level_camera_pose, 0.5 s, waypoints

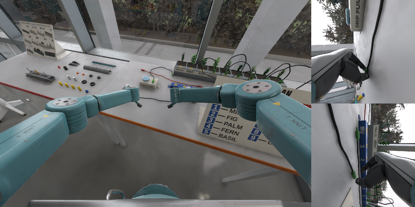R 239 516 470, 71 71 -2, 10 -8 99, 11, tips 15 28 125, 16 65 125, 6 44 74. L -227 539 530, -69 70 15, -13 8 -99, 2, tips 13 -34 124, 16 -58 126, 7 -45 65. Base. Head 0 50. Camera 552, 0 77 64, 100 0 0
R560629368571571498510492599011t500500500i500500500m500500500 L443635382431570515487508401002t500500500i500500500m500500500 B500500500 E500500

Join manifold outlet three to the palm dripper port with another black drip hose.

R560635367571571498510492599011 Lt500501500i500499500
